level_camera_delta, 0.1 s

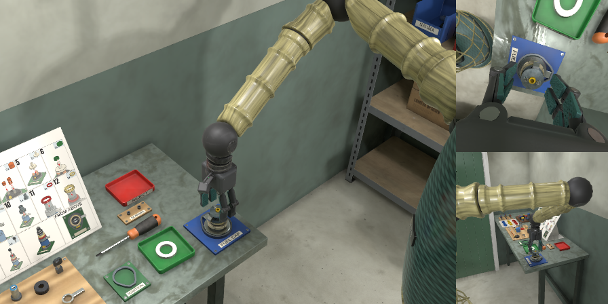R 18 1107 1087, 1 100 0, -67 0 75, 65. Camera 1201, 3 64 76, 100 -4 0

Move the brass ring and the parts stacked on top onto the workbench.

R499524500500499500500
